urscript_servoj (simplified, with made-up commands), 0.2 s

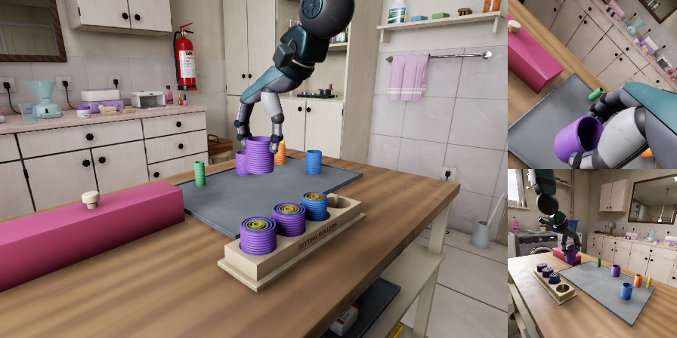R joints -5 46 125 -28 0, 538 54 151, 1 0 -100, 100 8 1, 47, tips 15 16 124, 23 78 125, 6 77 125. Torso joints 808. Camera 138 417 274, 72 -62 -30, -66 -75 -2
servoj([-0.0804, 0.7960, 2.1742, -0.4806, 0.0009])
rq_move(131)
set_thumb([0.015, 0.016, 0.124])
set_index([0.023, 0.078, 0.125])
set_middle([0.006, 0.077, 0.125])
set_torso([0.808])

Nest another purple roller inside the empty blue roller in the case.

servoj([-0.0520, 0.7623, 2.3409, -0.6087, 0.0013])
rq_move(169)
set_thumb([0.015, 0.023, 0.123])
set_index([0.023, 0.073, 0.125])
set_middle([0.006, 0.073, 0.124])
